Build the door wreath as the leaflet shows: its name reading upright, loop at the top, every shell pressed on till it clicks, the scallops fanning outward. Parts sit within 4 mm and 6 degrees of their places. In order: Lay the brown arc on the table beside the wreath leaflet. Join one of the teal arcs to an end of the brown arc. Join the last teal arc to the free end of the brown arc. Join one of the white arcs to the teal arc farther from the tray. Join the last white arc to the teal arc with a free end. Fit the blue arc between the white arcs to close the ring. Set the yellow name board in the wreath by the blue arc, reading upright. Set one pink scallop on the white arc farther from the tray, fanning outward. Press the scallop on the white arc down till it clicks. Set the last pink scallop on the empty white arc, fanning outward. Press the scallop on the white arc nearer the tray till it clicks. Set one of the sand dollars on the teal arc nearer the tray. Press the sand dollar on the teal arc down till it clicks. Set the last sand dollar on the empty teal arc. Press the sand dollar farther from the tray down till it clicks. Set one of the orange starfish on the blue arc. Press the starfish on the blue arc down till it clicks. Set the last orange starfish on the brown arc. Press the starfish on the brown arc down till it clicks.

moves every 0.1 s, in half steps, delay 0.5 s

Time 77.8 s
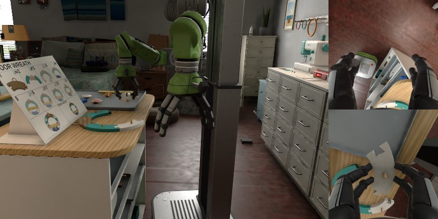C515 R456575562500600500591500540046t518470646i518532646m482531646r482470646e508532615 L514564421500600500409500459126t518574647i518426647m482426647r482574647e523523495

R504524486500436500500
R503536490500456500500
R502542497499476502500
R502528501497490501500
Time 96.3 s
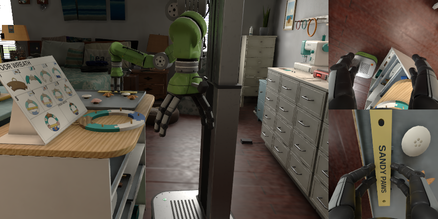C515 R429589661499600500492500400032t518476646i518523647m482524646r482476646e500538634 L514564421500600500409500459126t518574647i518426647m482426647r482574647e523522495

R518462399498524499500
R522484382498528499500
R522498373498530499500
R522500373498532499500e529490482
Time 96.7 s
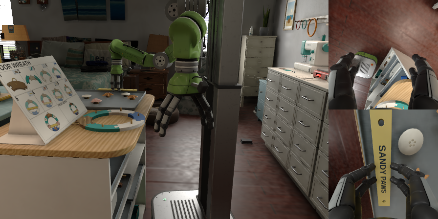C515 R429581658499600500490500401031t518476646i518523646m482523646r482476646e501536633 L514564421500600500409500459126t518574647i518426647m482426647r482574647e523522495

R522500373498532499500e520490486
R522500373497530501500e512486488 Le499506497
R522500373496530500500e504486489
R524502374497530498500e494490487
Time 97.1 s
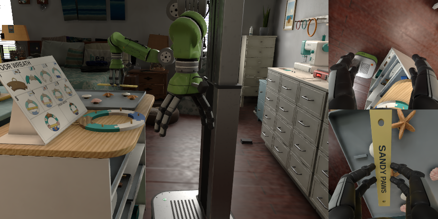C515 R433574636499600501472500404031t518476646i518523646m482523646r482476646e509531627 L514564421500600500409500459126t518574647i518426647m482426647r482574647e523522495

R522500373498532499500
R524500374497532501500
R522498373496530500500
R524498374497530501500
